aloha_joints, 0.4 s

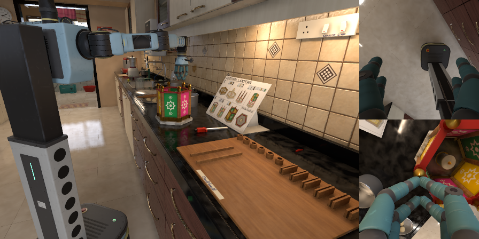R joints 97 40 -96 43 -85 92 23, 604 -403 261, 0 0 -100, -94 35 0, 0, tips 19 -5 131, 19 6 131, -19 7 131, -19 -4 131. L joints 127 67 -105 121 112 -99 144, 378 250 360, 0 0 -100, 0 -100 0, 112, tips 19 66 131, 19 -66 131, -19 -66 131, -19 66 131. Torso joints 788. Base. Camera -631 -812 415, 90 30 -32, 32 -95 1
[2.221, 1.169, -1.828, 2.117, 1.963, -1.734, 2.520, 1.00, 0.019, 0.066, 0.131, 0.019, -0.066, 0.131, -0.019, -0.066, 0.131, -0.019, 0.066, 0.131, 1.686, 0.701, -1.682, 0.757, -1.484, 1.605, 0.406, 0.00, 0.019, -0.005, 0.131, 0.019, 0.006, 0.131, -0.019, 0.007, 0.131, -0.019, -0.004, 0.131, 0.788, 0.000, 0.000, 0.000]

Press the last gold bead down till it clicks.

[2.222, 1.171, -1.827, 2.121, 1.963, -1.734, 2.522, 1.00, 0.019, 0.066, 0.131, 0.019, -0.066, 0.131, -0.019, -0.066, 0.131, -0.019, 0.066, 0.131, 1.772, 0.837, -1.708, 0.990, -1.466, 1.652, 0.598, 0.67, 0.019, -0.054, 0.134, 0.019, 0.053, 0.135, -0.019, 0.053, 0.135, -0.019, -0.053, 0.135, 0.788, 0.000, 0.000, 0.000]
